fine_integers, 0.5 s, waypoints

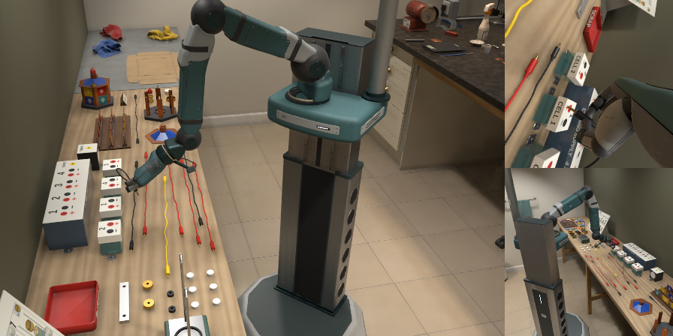R 488 -362 134, 10 -77 -64, 99 15 -3, 0, tips 18 34 107, 19 54 109, 6 45 62. Base. Camera 1353 645 947, -72 -47 -50, -55 83 1
48826,-36154,13374,15367,18213,-7615,35,1837,3407,10674,1867,5364,10917,649,4520,6250,0,0,0

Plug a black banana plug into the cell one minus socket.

50291,-41336,13073,11978,17945,-10242,44,1920,4542,9976,2169,4055,10018,650,4522,6267,-16,0,-1
